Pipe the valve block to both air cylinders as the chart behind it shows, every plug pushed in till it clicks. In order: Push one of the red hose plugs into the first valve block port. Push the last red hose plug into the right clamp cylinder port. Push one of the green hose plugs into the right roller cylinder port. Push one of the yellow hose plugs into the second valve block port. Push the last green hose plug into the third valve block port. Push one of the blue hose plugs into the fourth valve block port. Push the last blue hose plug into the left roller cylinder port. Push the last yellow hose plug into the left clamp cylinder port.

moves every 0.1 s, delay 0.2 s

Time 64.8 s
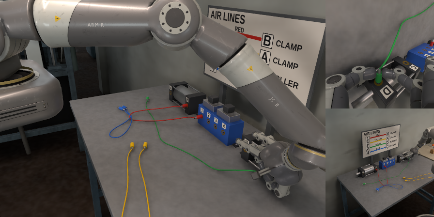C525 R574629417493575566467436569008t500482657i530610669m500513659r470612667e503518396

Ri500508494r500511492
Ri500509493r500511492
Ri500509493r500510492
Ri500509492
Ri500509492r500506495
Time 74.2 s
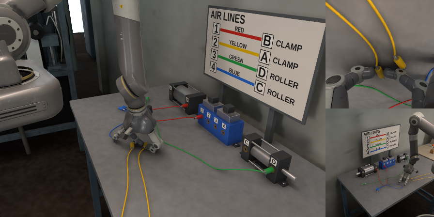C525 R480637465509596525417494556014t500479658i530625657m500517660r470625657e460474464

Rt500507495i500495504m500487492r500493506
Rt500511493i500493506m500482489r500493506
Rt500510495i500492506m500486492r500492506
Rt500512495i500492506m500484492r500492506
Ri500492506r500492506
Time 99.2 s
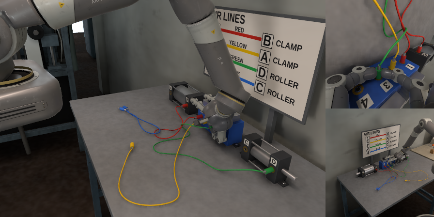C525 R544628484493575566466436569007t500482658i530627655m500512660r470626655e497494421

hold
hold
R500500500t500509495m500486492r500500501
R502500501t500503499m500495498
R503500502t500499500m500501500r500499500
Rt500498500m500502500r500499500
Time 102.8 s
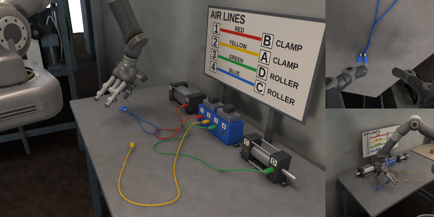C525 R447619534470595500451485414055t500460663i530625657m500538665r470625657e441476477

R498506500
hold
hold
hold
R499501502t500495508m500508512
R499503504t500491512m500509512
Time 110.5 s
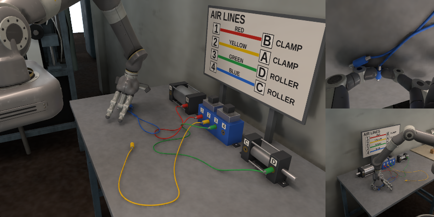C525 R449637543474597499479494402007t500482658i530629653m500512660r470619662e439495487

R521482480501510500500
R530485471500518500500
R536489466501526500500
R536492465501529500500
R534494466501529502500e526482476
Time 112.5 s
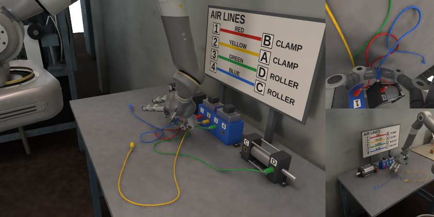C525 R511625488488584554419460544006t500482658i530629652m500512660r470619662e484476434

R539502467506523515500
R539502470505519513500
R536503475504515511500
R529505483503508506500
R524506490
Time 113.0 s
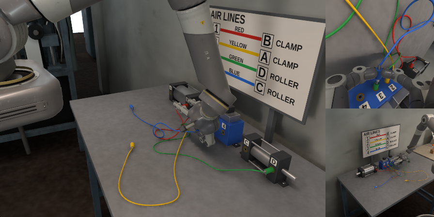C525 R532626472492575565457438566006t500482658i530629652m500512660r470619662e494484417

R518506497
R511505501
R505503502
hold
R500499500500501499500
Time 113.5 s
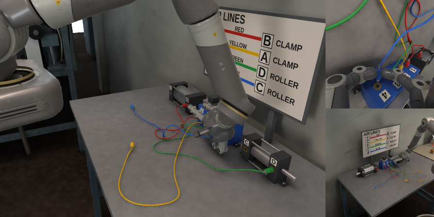C525 R542628469492574567462435566006t500482658i530629652m500512660r470619662e498492414

R500499500
hold
hold
R502499501499499502500
R504498502498498503500
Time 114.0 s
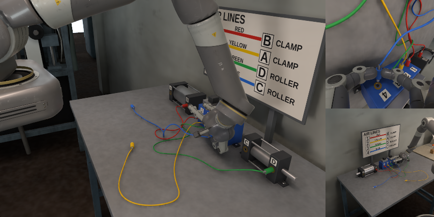C525 R542628469493574567462436567006t500482658i530629652m500512660r470619662e498492414

R506499503498498503500
R506499503499499503500
R505499503499499503500
R505499502499498503500
R506500503
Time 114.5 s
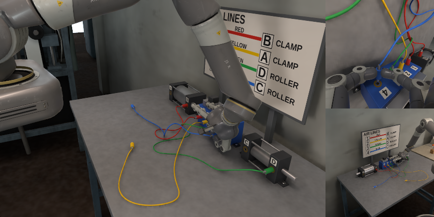C525 R545628470487575565464435567006t500482658i530629652m500512660r470619662e498494416

R507500503
R506500503
R506499503
R508499503
R509499504
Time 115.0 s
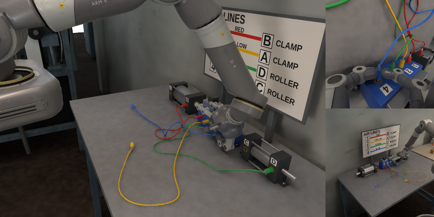C525 R547628471485575564465435567006t500482658i530629652m500512660r470619662e499498418

R509499504
R511499505
hold
hold
R503499502
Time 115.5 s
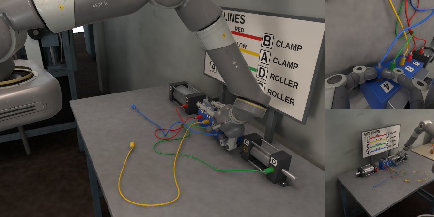C525 R550628472484575564464435567006t500483658i530629652m500512660r470619662e499500419

R501499501
R500500500
R499500500
hold
hold
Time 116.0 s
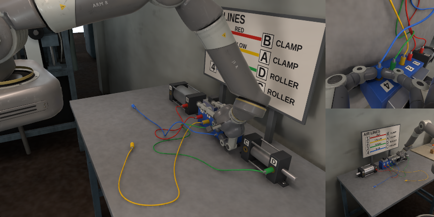C525 R550628472485575564465435567006t500483658i530629652m500512660r470619662e499499418

R500499500
R501498500
R503498501
R505498502
R506498502
R508498503
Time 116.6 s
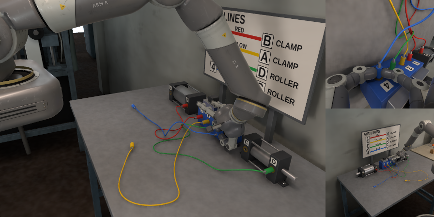C525 R550628472484575564465435567006t500483658i530629652m500512661r470619662e499499419

R509497504
R509498503
R507498503i500501498r500504496
hold
R504498502i500502497r500504496
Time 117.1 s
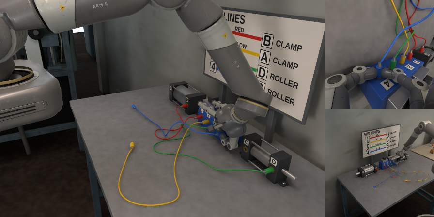C525 R551628473484575564464435567006t500483658i530629652m500512661r470620662e499500419

R502498501i500504496
R500498500i500504496
Ri500504496
R500499500
hold
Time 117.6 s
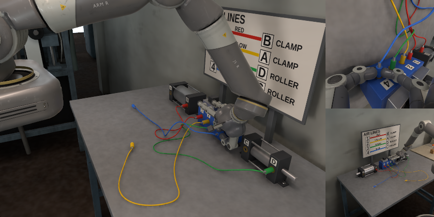C525 R551627473485575564464435567006t500482658i530630652m500512661r470620661e499499419

hold
R501499500t500506496m500490494r500502498
R502499501t500500499m500499500r500501500
R503499501t500498500m500501500
R504499502t500497500m500503500r500501499
R502500501t500496500m500505500r500500501
R499500499t500492501i500498502m500509500r500500501
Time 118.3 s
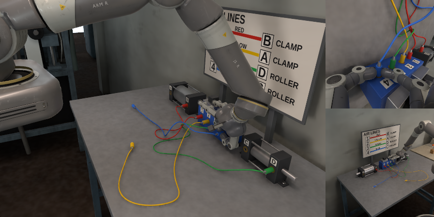C525 R551627473485575564464435567008t500481658i530631651m500513661r470619662e499500419

R497498496t500488500i500496504m500511499r500502498
R494495493t500491500i500496504
R487490493499499500500t500497500i500496503m500505500r500505496e496483495
R479487496499498499500t500501500i500497503
R471488508499495496500
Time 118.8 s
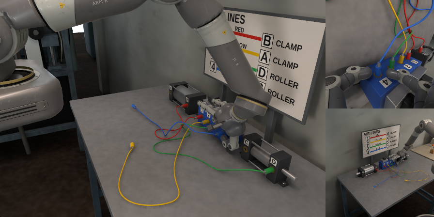C525 R550625471485575564464435567031t500470658i530627654m500524660r470622659e498497418

R465490521498491493500
R460493531497487491500
R458495535496484489500
R459496537496482488500
R460497538496481488500e480483528
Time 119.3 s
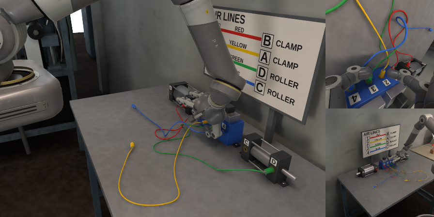C525 R531620480485579559446443562030t500472658i530625657m500525660r470625657e492483423

R462498537496480488500
R464499536496480488500
R465499536496480489500
R466500535496480490500
R466500535496479490500
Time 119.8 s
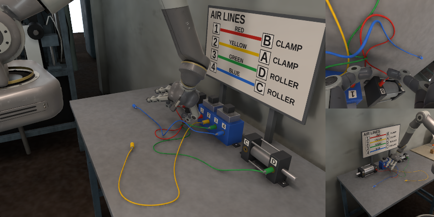C525 R510619500484586548415463539030t500472658i530625657m500525660r470625657e480474439

R466500535496479491500
R466500536497479491500
R465501537497479492500
R464502539496479493500e469504532
R463502540496479493500
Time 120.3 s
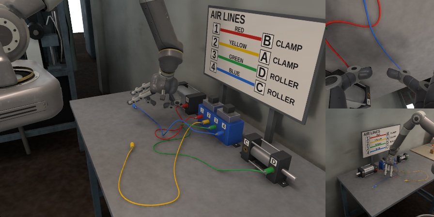C525 R491620519484592536402482502030t500472658i530625657m500525660r470625657e466472457

R462503541497480493500
R461504541497482494500
R466506537497485496500
R471508532498489497500
R478510524500495499500
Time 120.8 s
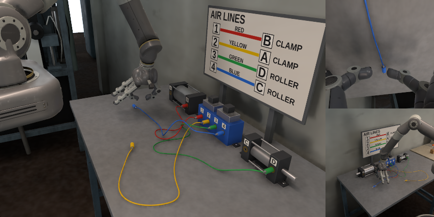C525 R470621541484596523406492466030t500472658i530625657m500525660r470625657e447476474

R484511517
R492511509
R497510503
R499506501
R500502500
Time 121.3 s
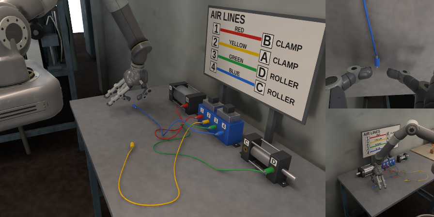C525 R461627551484596521409493460030t500472658i530625657m500525660r470625657e439484483

hold
hold
R501505500500499500500t500501500m500499500
R501511500500498499500t500503499i500498501m500496498r500499501
R501514500500498499500t500501500i500499500m500499500r500500499e507511502
R501513501500498500500t500502499i500499501m500497499r500499501e507511502
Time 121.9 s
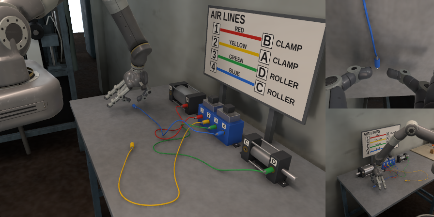C525 R461629551483596521409493459030t500472658i530625657m500525660r470625657e439486483

R502512500500498500500t500501500i500502499m500501501r500501499
R502511499r500504497
R501508500t500500501r500502498
R500505500500499500500
R500502500
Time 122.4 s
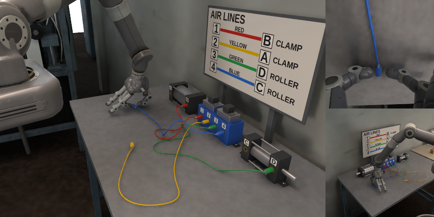C525 R462636551483597520410494456026t500474658i530625657m500523660r470624658e442492485

hold
Rt500499500
hold
Rt500504500m500496500
Rm500495500
R500500500m500495500
Rt500503501m500495500
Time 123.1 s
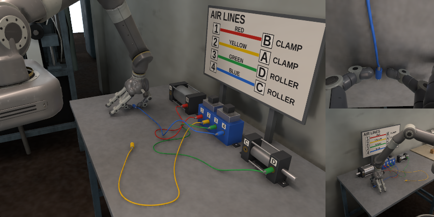C525 R462638551483597520411494455023t500475657i530624658m500522660r470624657e442493485

Rt500503501m500495500
Rt500503500m500495500
Rt500504500m500495500
Rt500504500m500495500
Rt500501499m500497498
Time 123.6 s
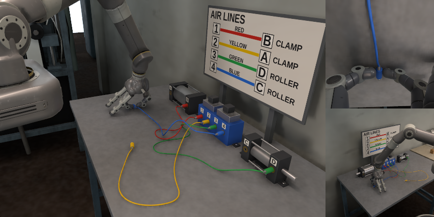C525 R462638551483597520411494455012t500480658i530624658m500515660r470624657e442493485

R500500500t500505497i500497502m500490494r500495504
Rt500509494i500494505m500483489r500493506
Rt500511493i500491507m500482489r500492506
Rt500512493i500493506m500481489r500492506
Rt500512494i500497503r500498501
Ri500509492r500509493
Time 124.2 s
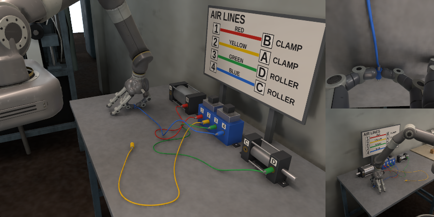C525 R462638551483597520411494455007t500482657i530617664m500512659r470618662e442493485

Ri500510491
Rr500508493
Rr500504496
Ri500503497
Ri500502499
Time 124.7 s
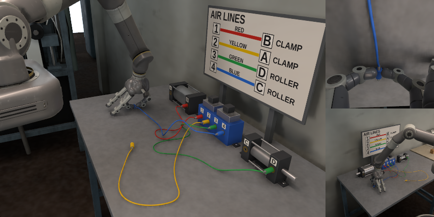C525 R462638551483597520411493455007t500482657i530620661m500512660r470624658e442494485

hold
hold
hold
R500492499
R502484497
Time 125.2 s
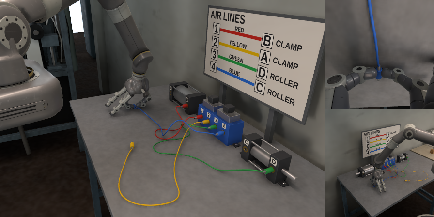C525 R462638552483597520411494455007t500482657i530622659m500512660r470626655e442493485

R506477491500502500500
R512475483500505501500
R521476471501509502500
R529480461502513502500
R533484455503516503500
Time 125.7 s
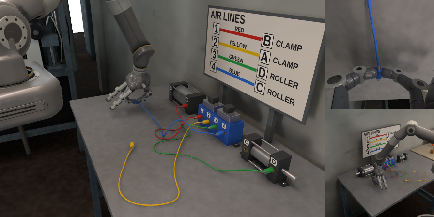C525 R465629548484596521409494458007t500482657i530622659m500512660r470626655e442485481

R533488454503518504500e534478464
R533492454503519505500
R534494453503520506500
R534495453504521507500
R535496454504522507500
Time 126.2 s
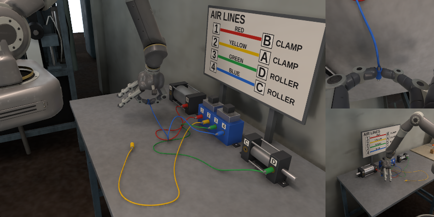C525 R482620524487594531401490488007t500482657i530622659m500512660r470626655e458471464

R535497454505522508500
R534498454505522508500e531500453
R534499453505522509500
R534499454506521510500
R535500454506521510500
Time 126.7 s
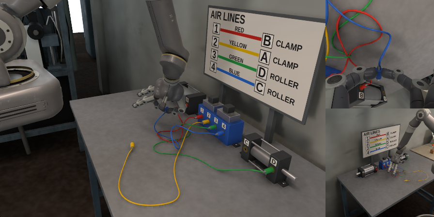C525 R501618499490589544407476528007t500482657i530622659m500512660r470626655e476468440

R536501454505520510500
R535502454505519511500
R535504455506519511500
R536504455506518510500
R536505455505516510500e516519466
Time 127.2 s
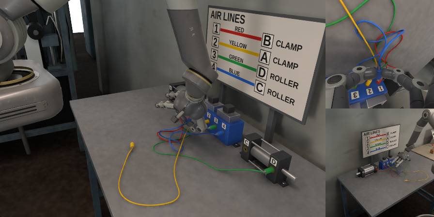C525 R521618474493583556432455558007t500482657i530622659m500512660r470626655e487472420

R536506456505514510500
R536508457504512509500
R533509463503509506500
R530509471503507504500
R525511479
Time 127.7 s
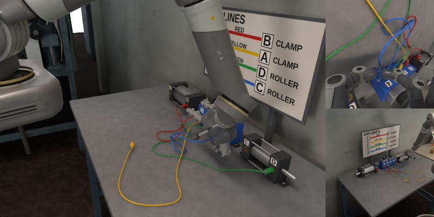C525 R541621449495576565462439569006t500482657i530622659m500512660r470626655e495483402

R521511486
R515509496
R510507501
R505504502
hold
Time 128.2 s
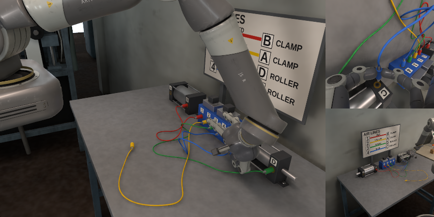C525 R554627439496574567468435569006t500482657i530622659m500512660r470626655e500495397

hold
hold
R503499503499499500500
R506499505499498501500
R508500506499498502500
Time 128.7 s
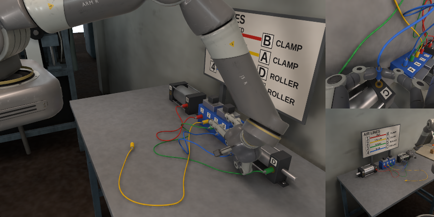C525 R555628440496574567468436570006t500482657i530622659m500512660r470626655e500496397

R508501505
R507500503500499501500
R507499503
R507500503
R507500503
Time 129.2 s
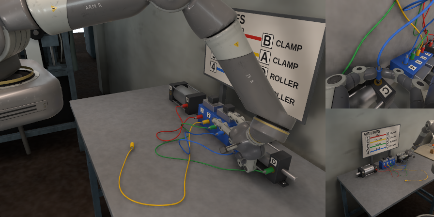C525 R559628442493575566468436570006t500482657i530622659m500512660r470626655e501500400

R508499503
R509499504
R509499504
R510498504
R509498504
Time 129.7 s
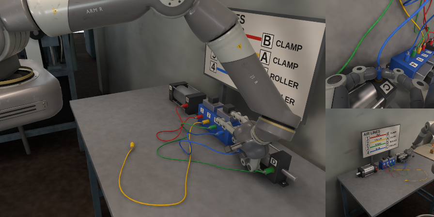C525 R562628444492575566468436569007t500482657i530622659m500512660r470626655e502503401

hold
R503499501
R500499500
R499499500
R498499499
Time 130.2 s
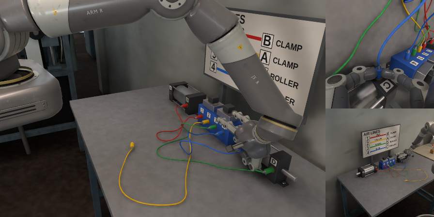C525 R563628444492575566468436569007t500482657i530622659m500512660r470626655e502504401

hold
hold
R500500501t500498500i500502498m500503499r500498502
R501500501t500488502m500516500
R502500502t500486502m500518500
R502500502t500488500m500514500
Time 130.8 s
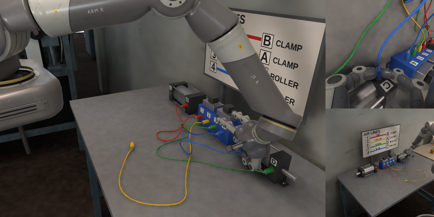C525 R563628444493575566468436569007t500482658i530623659m500512660r470626655e502503401

R500500500t500496499m500503500
R498499498t500501499m500498500
R496497495
R493494492
R487489490499498498500e495480493
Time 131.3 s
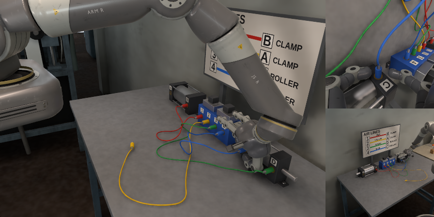C525 R563628444493575566468436569034t500470658i530624657m500527660r470624657e502503401

R479485492498496497500
R467485502497493494500
R458489512496489491500
R453493519494485490500
R452495521493483489500
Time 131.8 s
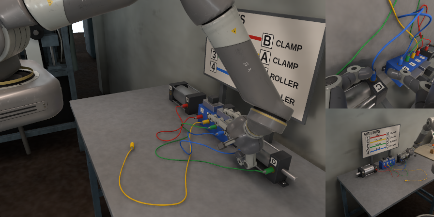C525 R554622441493577564460439569031t500472658i530624657m500526660r470624657e498490400

R454497520494482488500
R455499518494481489500e484475516
R456499517493481490500e484478516
R457500516493481490500
R456500515494480490500
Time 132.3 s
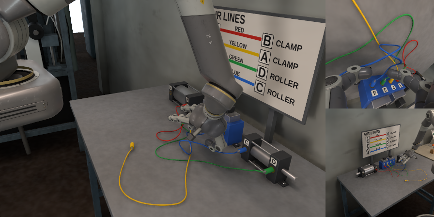C525 R528620451493585553428459556031t500472658i530624657m500526660r470624657e489473410

R456501514494480491500
R455502513493480492500
R452502513493480493500
R449503512494480493500
R447505509494481494500t500502499e496495500
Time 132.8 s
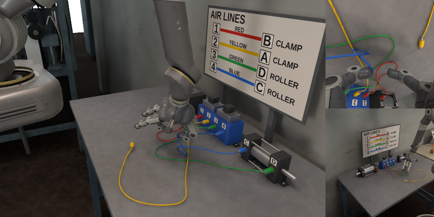C525 R503620459493592539406481528031t500471658i530624657m500526660r470624657e481463418

R450506506495484496500t500506497
R454506504496487497500t500511495
R459508503497491499500t500514494e523520465
R471509501499495499500t500505498e524527467
R480512501t500500501e521528475
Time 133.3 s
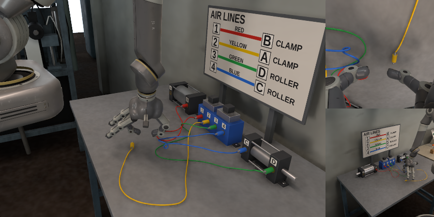C525 R478623463492596527400493497034t500469659i530624657m500526660r470624657e482463414

R488512501e516524483
R494509500e509516491
Rt500499500e504507496
hold
hold
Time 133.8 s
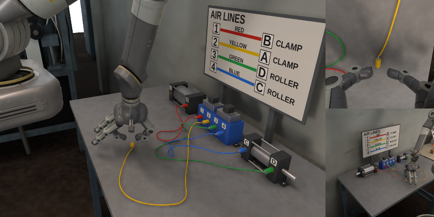C525 R467629463492596525400494492029t500473658i530624657m500526660r470624657e491475402

hold
R500505500t500501500m500499500
R500511500t500503499i500497503m500496499r500497503
R501514500t500501500i500500501m500499500r500501500
R501514501t500503499i500497503m500496499r500497502
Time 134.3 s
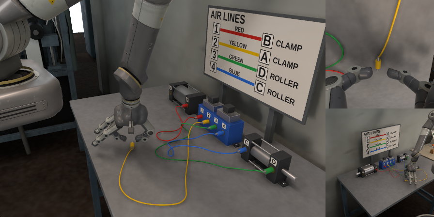C525 R467631463492596526400494493028t500473658i530624657m500525660r470624657e493479401

R500512500499501500500t500500501i500501499m500500501r500501499
R500510500r500502498
R500507501i500504496
R500504500t500499500m500501500
R500502500i500505496r500504496
